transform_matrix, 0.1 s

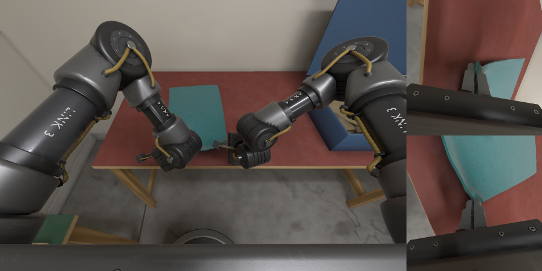R 495 -98 39, 64 21 -73, 75 -1 66, 2. L 494 155 30, 63 25 -73, 76 0 65, 3. Base. Head 0 52. Camera 126 -1 578, 62 0 -79, 0 -100 0
right matrix: -0.136 0.752 0.644 0.495 0.977 -0.005 0.213 -0.098 0.163 0.659 -0.735 0.039; gripper: 0.002
left matrix: -0.164 0.756 0.633 0.494 0.969 0.002 0.248 0.155 0.186 0.654 -0.733 0.030; gripper: 0.003
base: 0.000 0.000 0.000
head: -0.002 0.907

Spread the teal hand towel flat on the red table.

right matrix: -0.139 0.741 0.657 0.478 0.979 0.001 0.206 -0.098 0.152 0.671 -0.725 0.024; gripper: 0.003
left matrix: -0.141 0.745 0.652 0.477 0.977 0.000 0.212 0.155 0.158 0.667 -0.728 0.018; gripper: 0.000
